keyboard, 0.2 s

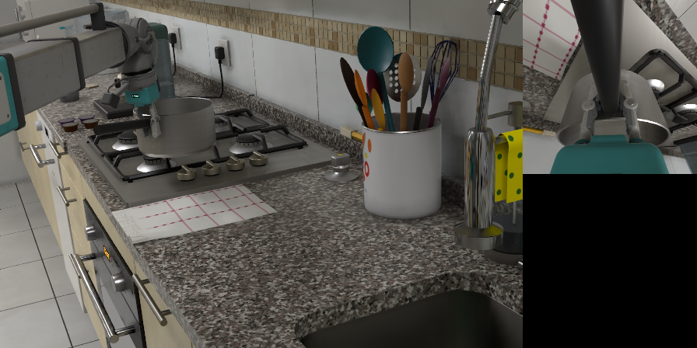R -253 350 1395, 6 99 12, -89 0 46, 17. Camera 486, -2 31 95, 100 8 0

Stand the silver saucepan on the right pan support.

> a26 w38 e5 x17
